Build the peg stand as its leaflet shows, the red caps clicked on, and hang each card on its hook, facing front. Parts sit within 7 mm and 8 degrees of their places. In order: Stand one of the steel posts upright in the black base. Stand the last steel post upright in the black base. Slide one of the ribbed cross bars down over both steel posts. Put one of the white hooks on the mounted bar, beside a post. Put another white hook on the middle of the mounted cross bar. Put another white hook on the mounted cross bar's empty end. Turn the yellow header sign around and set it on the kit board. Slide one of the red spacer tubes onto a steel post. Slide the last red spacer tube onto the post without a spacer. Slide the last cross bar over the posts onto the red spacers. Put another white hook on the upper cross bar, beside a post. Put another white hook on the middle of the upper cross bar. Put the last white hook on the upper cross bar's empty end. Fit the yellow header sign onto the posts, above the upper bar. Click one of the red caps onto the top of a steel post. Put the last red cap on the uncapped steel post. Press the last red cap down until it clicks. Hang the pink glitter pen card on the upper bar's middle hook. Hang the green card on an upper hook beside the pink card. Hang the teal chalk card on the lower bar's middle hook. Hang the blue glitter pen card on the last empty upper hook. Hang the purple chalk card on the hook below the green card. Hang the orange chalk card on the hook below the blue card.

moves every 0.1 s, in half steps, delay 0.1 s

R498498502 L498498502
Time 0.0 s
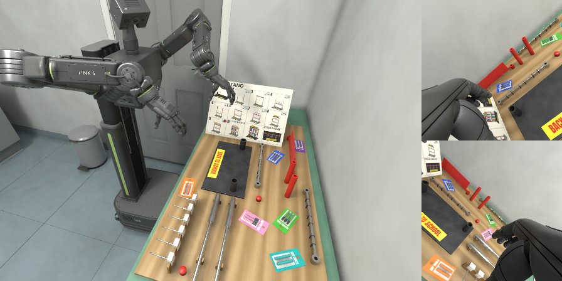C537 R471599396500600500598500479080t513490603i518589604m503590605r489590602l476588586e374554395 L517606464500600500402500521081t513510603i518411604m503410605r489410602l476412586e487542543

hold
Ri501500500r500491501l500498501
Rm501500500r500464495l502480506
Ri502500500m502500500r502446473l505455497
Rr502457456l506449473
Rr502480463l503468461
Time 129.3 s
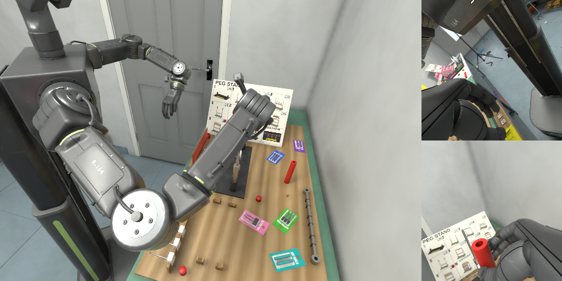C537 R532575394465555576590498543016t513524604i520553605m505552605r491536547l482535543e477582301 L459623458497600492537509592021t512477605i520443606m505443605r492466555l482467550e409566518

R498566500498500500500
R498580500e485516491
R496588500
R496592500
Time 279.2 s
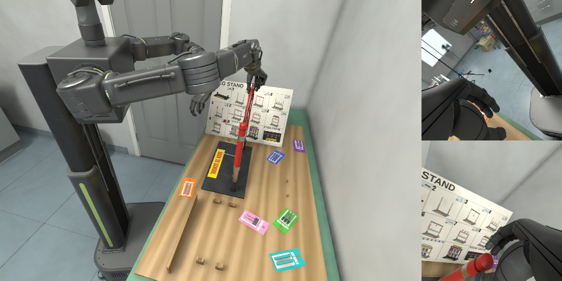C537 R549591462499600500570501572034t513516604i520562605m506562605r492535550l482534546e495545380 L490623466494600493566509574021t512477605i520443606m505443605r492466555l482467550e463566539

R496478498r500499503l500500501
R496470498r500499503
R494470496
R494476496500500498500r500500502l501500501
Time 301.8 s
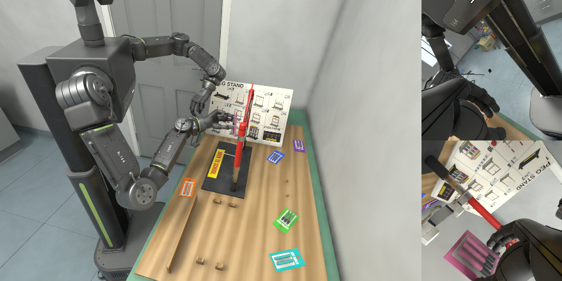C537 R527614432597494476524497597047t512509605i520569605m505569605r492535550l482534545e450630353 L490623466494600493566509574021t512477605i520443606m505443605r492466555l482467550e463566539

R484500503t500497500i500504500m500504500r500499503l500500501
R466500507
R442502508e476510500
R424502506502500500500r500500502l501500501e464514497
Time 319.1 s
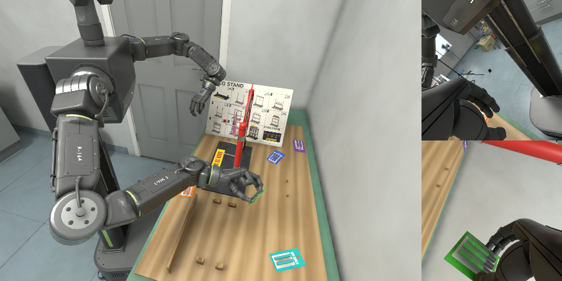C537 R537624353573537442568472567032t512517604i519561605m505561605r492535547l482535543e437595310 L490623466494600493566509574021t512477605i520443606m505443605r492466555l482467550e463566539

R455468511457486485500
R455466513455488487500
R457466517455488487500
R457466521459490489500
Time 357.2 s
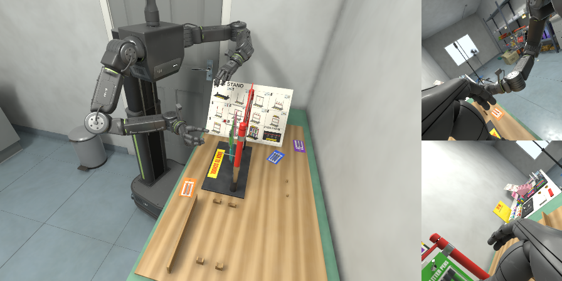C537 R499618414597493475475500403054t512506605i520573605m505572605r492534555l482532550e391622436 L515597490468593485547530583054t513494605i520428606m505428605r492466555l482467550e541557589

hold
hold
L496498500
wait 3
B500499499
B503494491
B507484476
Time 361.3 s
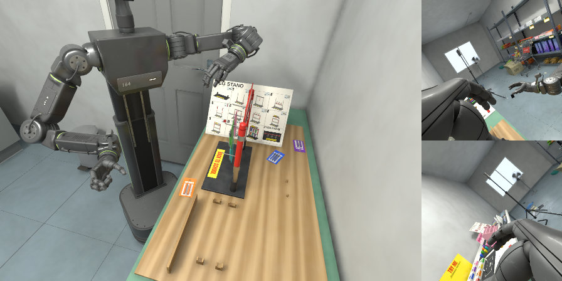C537 R434618357580493440440500420054t512506605i520573605m505572605r492534555l482532550e342622418 L510569425459590484543534584054t513494605i520428606m505428605r492466555l482467550e539552523

L633476528509456509500e493502543
L631486530511454507500e494502533
L629496530513454507500e494502529
L627508530512454505500e496502522
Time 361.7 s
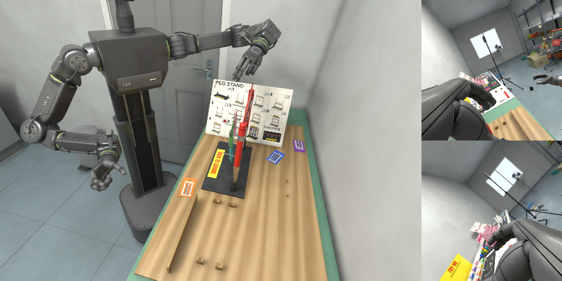C537 R434618357580493440440500420054t512506605i520573605m505572605r492534555l482532550e342622418 L532565430459589478518531593054t513494605i520428606m505428605r492466555l482467550e538552530

L623516531514454505500
L617526529516454503500
L611536530520454500500
L607548530522456496500
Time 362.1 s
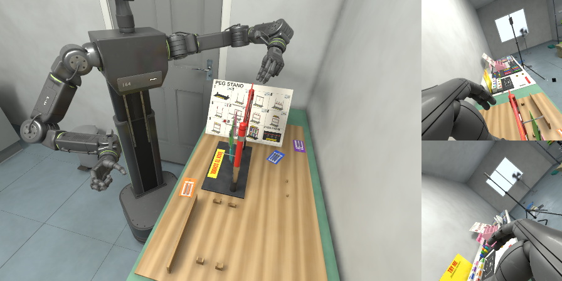C537 R434618357580493440440500420054t512506605i520573605m505572605r492534555l482532550e342622418 L551568434462589475494524597054t513494605i520428606m505428605r492466555l482467550e538553533

L601558530522456494500
L593568531521456492500
L585578532523456490500
L577590530523458488500
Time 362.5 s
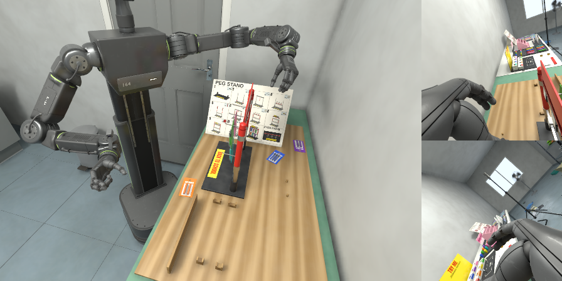C537 R434618357580493440440500420054t512506605i520573605m505572605r492534555l482532550e342622418 L570580440471593479467511594054t513494605i520428606m505428605r492466555l482467550e537555534

L571602531525460486500e500504500
L560614527523462486500
L552620526521464484500
L540626523519468485500
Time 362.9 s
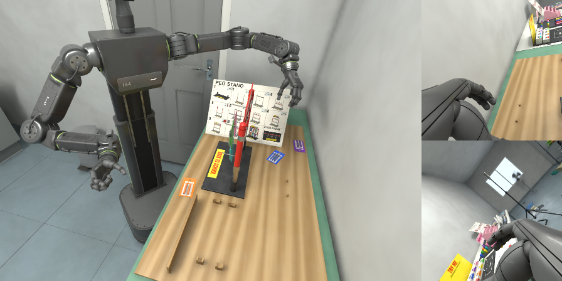C537 R434618357580493440440500420054t512506605i520573605m505572605r492534555l482532550e342622418 L581596445480597485449503586054t513494605i520428606m505428605r492466555l482467550e538556534

L532630520519472483500
L523634516517476485500
L519636515513478485500
L513638511511480487500
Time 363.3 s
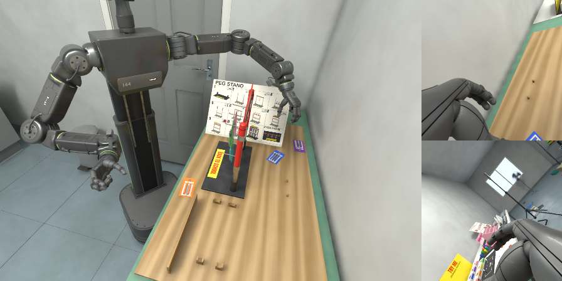C537 R434618357580493440440500420054t512506605i520573605m505572605r492534555l482532550e342622418 L588621449491599493434499575054t513494605i520428606m505428605r492466555l482467550e539560532

L509638509509482487500
L505638508509486489500
L500634506507488491500
L498622502506490494500
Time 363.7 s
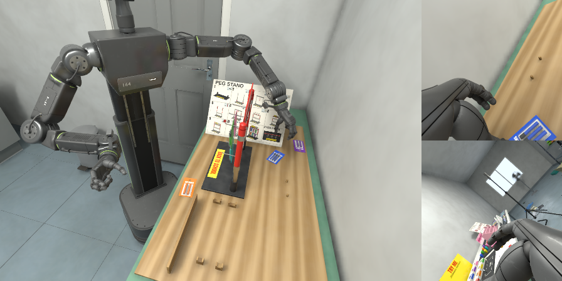C537 R434618357580493440440500420054t512506605i520573605m505572605r492534555l482532550e342622418 L590644450497600498427499568054t513494605i520428606m505428605r492466555l482467550e540566525

L496604500504494494500
L494580500504496494500
L494556500
L494532500
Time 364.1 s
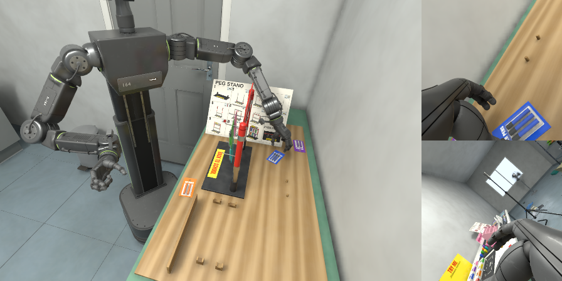C537 R434618357580493440440500420054t512506605i520573605m505572605r492534555l482532550e342622418 L590658450499600500425500566054t513494605i520428606m505428605r492466555l482467550e540572520

hold
L498504500
hold
hold
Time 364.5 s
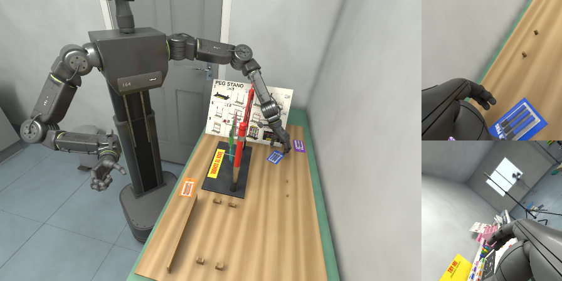C537 R434618357580493440440500420054t512506605i520573605m505572605r492534555l482532550e342622418 L590661450500600500424500565054t513494605i520428606m505428605r492466555l482467550e540574518

hold
hold
L496498500500498500500
hold
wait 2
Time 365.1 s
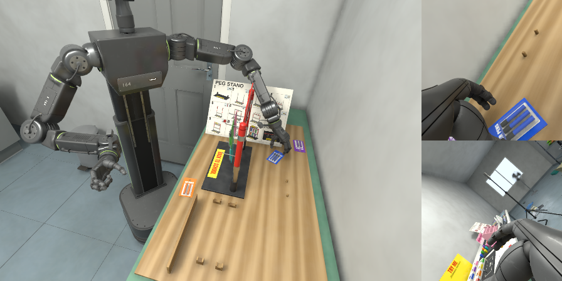C537 R434618357580493440440500420054t512506605i520573605m505572605r492534555l482532550e342622418 L590661450500600500424500565054t513494605i520428606m505428605r492466555l482467550e540574518

L496512500t500498500m500502500
L496526502i500499500m500501500
L496536502t500489499i500503499m500505499r500500499l500500499
L498536500t499499500i500502500m500501500r501500500l501500500
L498530500t500493500i500503500m500505500r500500499
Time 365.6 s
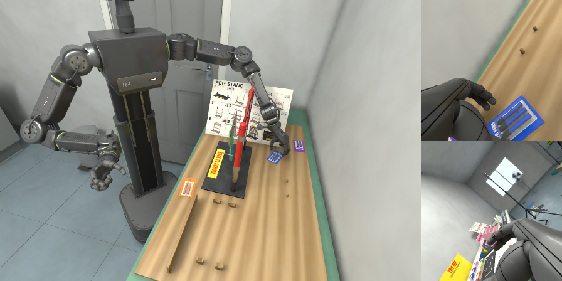C537 R434618357580493440440500420054t512506605i520573605m505572605r492534555l482532550e342622418 L590665450500600500424500565049t513491605i520428606m505430605r492466555l482467550e540576516

L496522500t500504500i501500500m500499500r500500501l500500501
L498512502t500503500
Li500499500
hold
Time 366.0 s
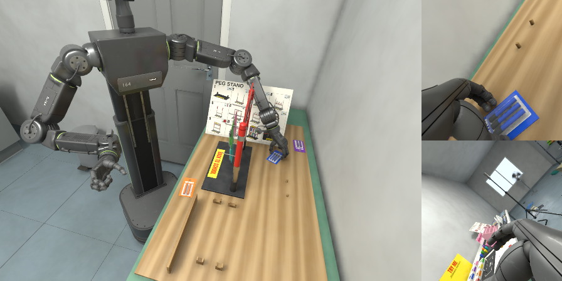C537 R434618357580493440440500420054t512506605i520573605m505572605r492534555l482532550e342622418 L590670450500600500424500565047t513490605i520430606m505431605r492466556l482467550e539579514

L498498500t500497500i500503500m500503501
Lt500495500i500504500m500505501
Lt500495500i500504500m500505500
Lt500496500i500505500m500506500
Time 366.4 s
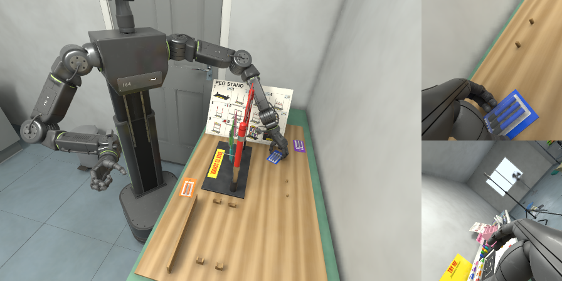C537 R434618357580493440440500420054t512506605i520573605m505572605r492534555l482532550e342622418 L590670450500600500424500565042t513488605i520433606m505434606r492466556l482467550e539579514

Lt500496500i500505500m500506500
Lt500496500i500506500m500505500
Lt500501500i500506500m500500499
Lt500498499i500502499m500502499
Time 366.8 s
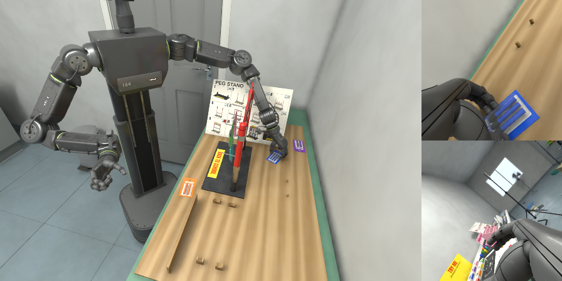C537 R434618357580493440440500420054t512506605i520573605m505572605r492534555l482532550e342622418 L590670450500600500424500565035t513486605i520438606m505438606r492466556l482467550e539579514

Lt501488498i499505499m500506498r500500498l500500499
Lt502477495i499508498m500511497l501500498
Lt502472492i498512497m500513496r500500497
Lt502474493l501500498
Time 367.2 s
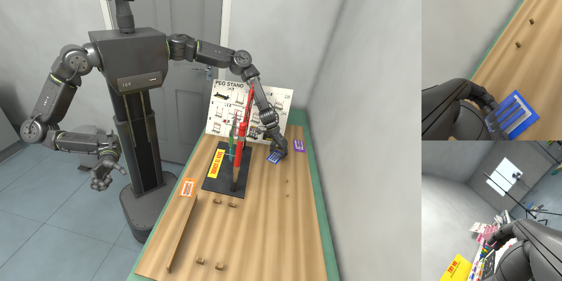C537 R434618357580493440440500420054t512506605i520573605m505572605r492534555l482532550e342622418 L590670450500600500424500565032t513484604i520439605m506439605r492466553l482467549e539579514

Li499513497m499514496r500500498l501500498
Lr500500498
Lr500500498l500500498
hold
Lt502474492r500500498l500500498
L496490502e502490498
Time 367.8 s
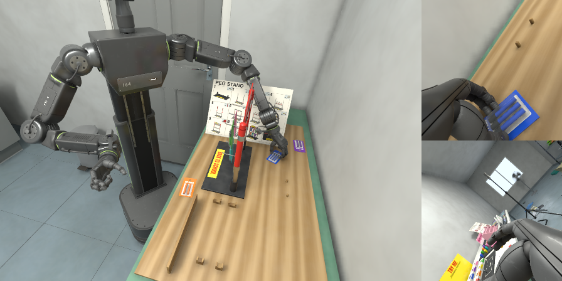C537 R434618357580493440440500420054t512506605i520573605m505572605r492534555l482532550e342622418 L590670450500600500424500565032t513484605i520440605m505440605r492467551l482467546e539579514

L496474502m500513495r500500498l500499498
L498452500
L498428500500502500500
L496408500r500499499l500499499
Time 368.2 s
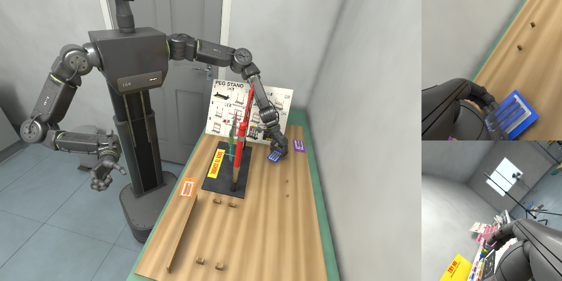C537 R434618357580493440440500420054t512506605i520573605m505572605r492534555l482532550e342622418 L590665450500600500424500565032t513484604i520439605m505440605r492467549l482466544e540575516

L496392498
L494380496500500500500
L494372494e499452540
L491368493r499499499e495456535
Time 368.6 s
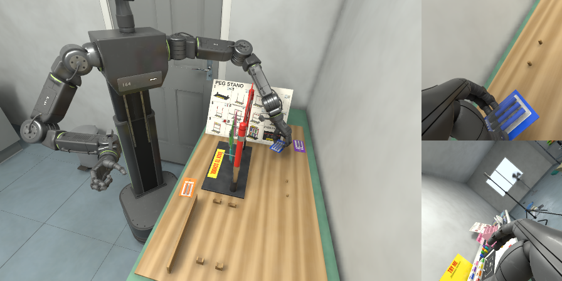C537 R434618357580493440440500420054t512506605i520573605m505572605r492534555l482532550e342622418 L590647450501600500424500565032t513484604i520439605m506440605r492466548l482466543e540567525

L491366489500502500500e494458529
L491364487500504498500e496464522
L489364485502504498500e495462514
L487364481502506496500
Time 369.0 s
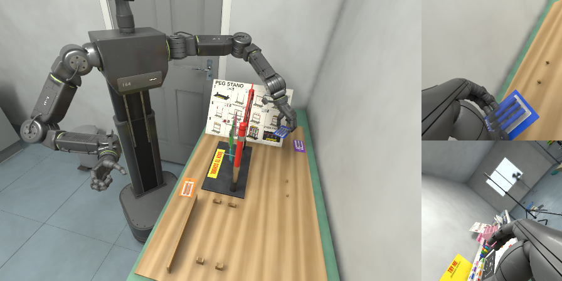C537 R434618357580493440440500420054t512506605i520573605m505572605r492534555l482532550e342622418 L589625448502600500425501566032t513484604i520439605m506440605r491465547l482465543e539560530

L484366479502510494500
L482366475501514492500
L480366473503516488500
L476368470503518486500
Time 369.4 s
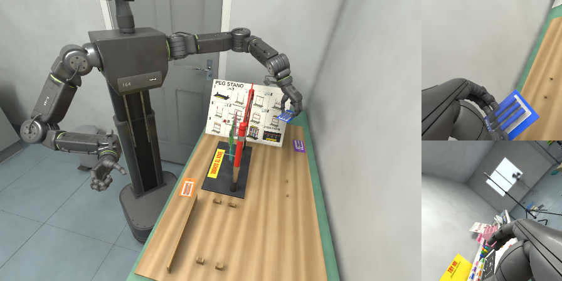C537 R434618357580493440440500420054t512506605i520573605m505572605r492534555l482532550e342622418 L587605445505600500428503570032t513484604i520439605m506440605r491465547l482465543e538556530

L473370468505522482500
L467376464504528478500e496458480
L465382463504532474500e495458482
L461394463502534472500
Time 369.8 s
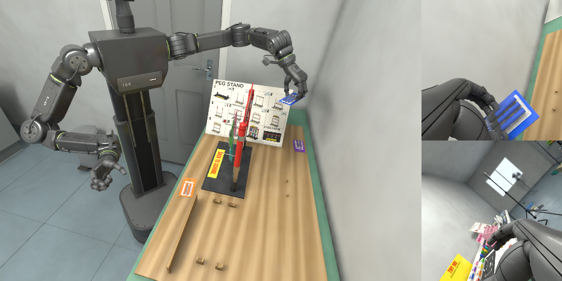C537 R434618357580493440440500420054t512506605i520573605m505572605r492534555l482532550e342622418 L583580438517599501440509580032t513484604i520439605m506440605r491465547l482465543e538548527

L461408465502534470500
L462424469502534470500
L460440471500534470500
L460452475500534468500
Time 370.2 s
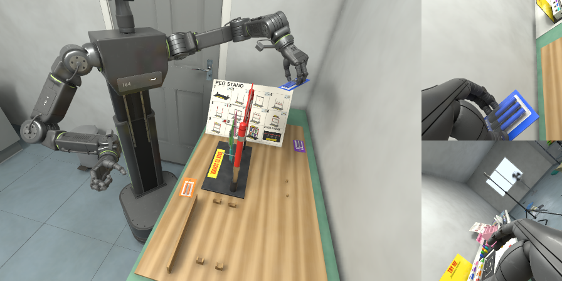C537 R434618357580493440440500420054t512506605i520573605m505572605r492534555l482532550e342622418 L577565432534594498460517590032t513484604i520439605m506440605r491465547l482465543e537544526

L460464477498534468500
L460474481497532466500
L459484483497532466500
L461492487498528468500
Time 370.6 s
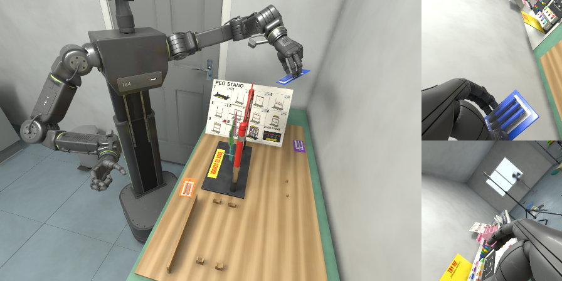C537 R434618357580493440440500420054t512506605i520573605m505572605r492534555l482532550e342622418 L571559428550586489482523596032t513484604i520439605m506440605r491465547l482465543e537545527

L465498491496524472500
L471502494496518478500
L478504496497514482500
L486504497499510488500
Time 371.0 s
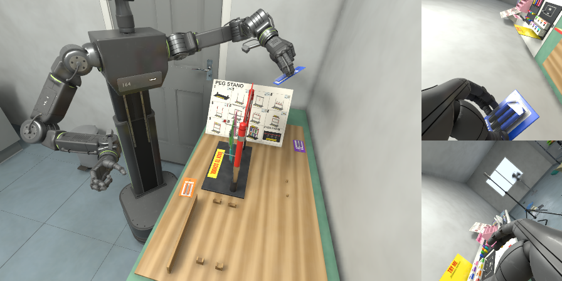C537 R434618357580493440440500420054t512506605i520573605m505572605r492534555l482532550e342622418 L566558425560577480498526596032t513484604i520439605m506440605r491465547l482465543e537546529

hold
hold
L496498502
hold
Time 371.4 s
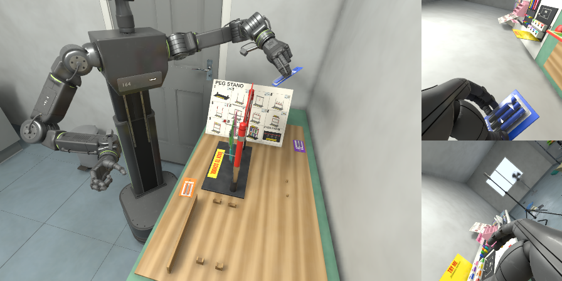C537 R434618357580493440440500420054t512506605i520573605m505572605r492534555l482532550e342622418 L565559425563574477504526596032t513484604i520439605m506440605r491465547l482465543e537547530

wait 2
B499499500
B493494500
B482485500
B470476501
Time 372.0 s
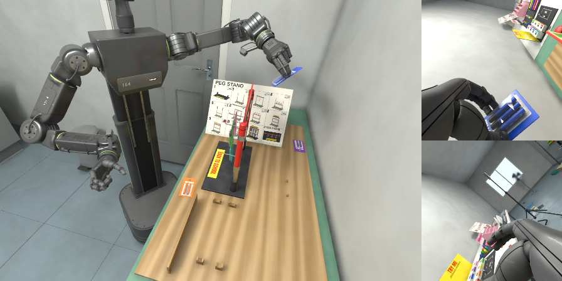C537 R433619357580494440440500420054t512506605i520573605m505572605r492534555l482532550e337622419 L564560425563574477503526596032t513484604i520439605m506440605r491465547l482465543e533547532

B461469501
B458466500
B459467500
Lm499514494r500499500l500499500 B466472501
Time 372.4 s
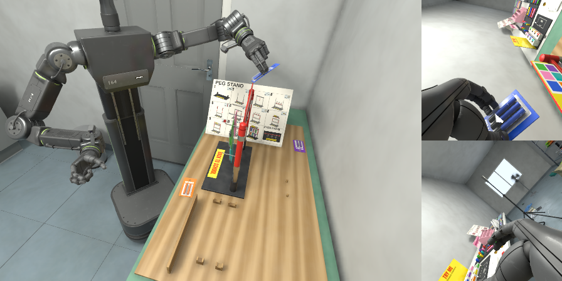C537 R411618364580493441440500420054t512506605i520573605m505572605r492534555l482532550e317622425 L541558432564574477504527596032t513484604i520439605m506440605r491465547l482465543e512547538

B476481501
B489491500
hold
hold
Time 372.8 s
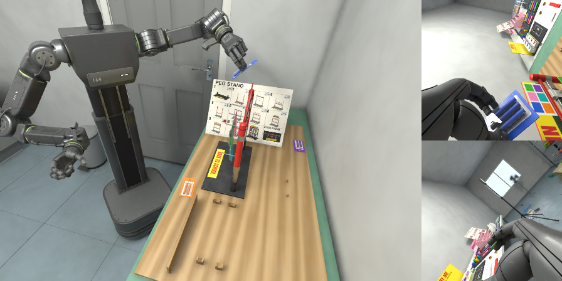C537 R400618366580493441441500420054t512506605i520573605m505572605r492534555l482532550e309623427 L530558435564574477503527596032t513484604i520440605m505440605r491464547l482465543e504547540

hold
hold
hold
hold
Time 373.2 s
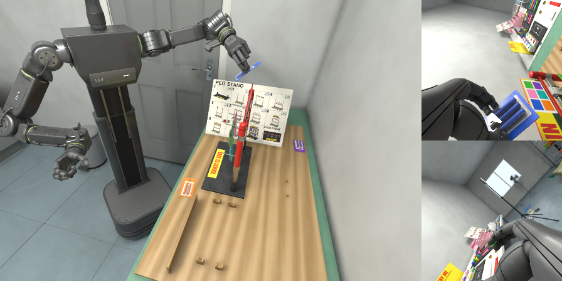C537 R402618366580493441440500420054t512506605i520573605m505572605r492534555l482532550e309622427 L532559434563574477503527596032t513484604i520440605m505440605r491464547l482465543e504547540

hold
hold
hold
hold
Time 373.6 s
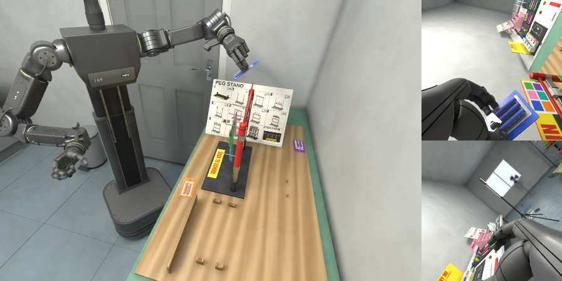C537 R402618366580493441441500420054t512506605i520573605m505572605r492534555l482532550e309622427 L532559434563574478503526596032t513484604i520440605m505440605r491464547l482465543e504547540

hold
L490502501500504494500t501474493
L484508499499508488500
L476516500496512478500
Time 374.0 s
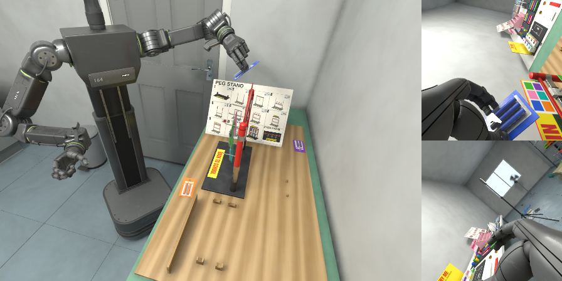C537 R402618366580493441440500420054t512506605i520573605m505572605r492534555l482532550e309622427 L531559434564573477505527596032t513484604i520440605m505440605r491464547l482465543e504548540

L470524502496514472500
L462536505495516466500
L457546509495516462500
L455556513495514460500
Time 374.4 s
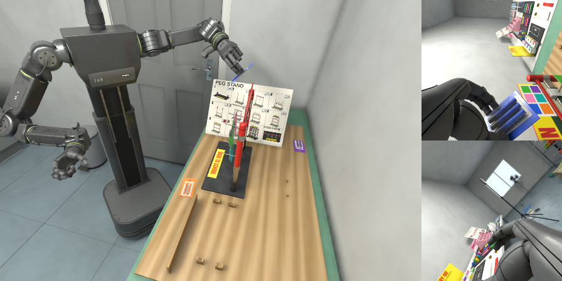C537 R402618366580493441441500420054t512506605i520573605m505572605r492534555l482532550e309622427 L528562434572563471515527595032t513485605i520440605m505440605r491464547l482465543e504551543

L455566517495510458500
L456576523497506456500
L456584529499502456500
L459592535501498456500
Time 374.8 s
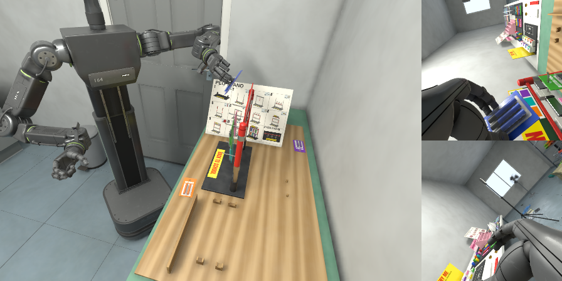C537 R402618366580493441441500420054t512506605i520573605m505572605r492534555l482532550e309622427 L521573437583543464527524593032t513485605i520440605m505440605r491464547l482465543e503557548

L463596541501496456500
L467604547503494456500
L474606552505492456500e503530492
L486608555507490457500e501536486
